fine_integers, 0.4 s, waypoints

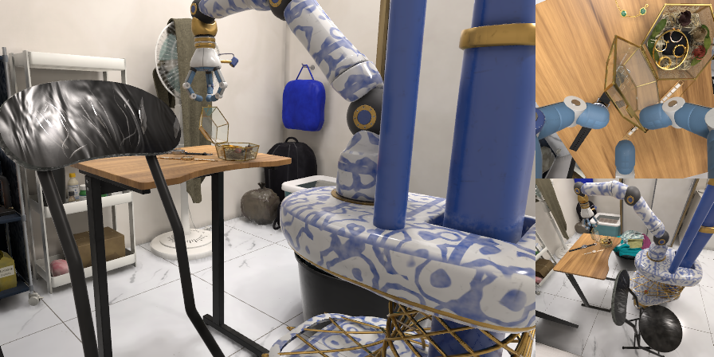R 599 3 849, -4 -1 -100, -66 75 2, 30, tips 0 -23 132, 20 11 132, -19 12 132. Base. Camera -337 757 875, 66 -72 -21, -74 -68 2
59874,281,84904,10899,-29042,-136,2975,0,-2331,13242,1961,1127,13235,-1949,1163,13231,0,0,0

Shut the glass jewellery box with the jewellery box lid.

59673,-33,83554,10585,-29159,-138,2975,0,-2324,13242,1973,1129,13229,-1962,1166,13225,0,0,0
